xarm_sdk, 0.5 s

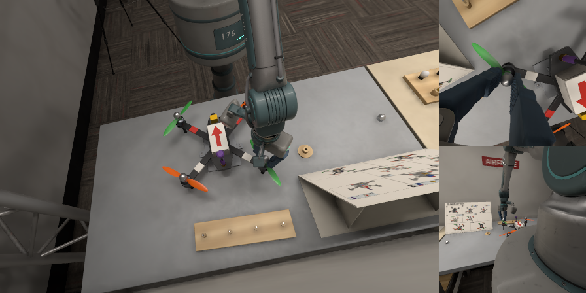R 653 -168 116, -1 -1 -100, -88 -47 1, 22. Base. Camera 846 -328 684, -45 10 -89, 45 89 -12
arm.set_servo_cartesian([653.2, -167.7, 116.2, 179.5, -0.1, -61.9])
arm.set_gripper_position(212)
base.move(0.0, 0.0, 0.0)

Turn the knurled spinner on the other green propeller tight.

arm.set_servo_cartesian([655.5, -155.2, 116.5, 180.3, 0.5, -129.8])
arm.set_gripper_position(0)
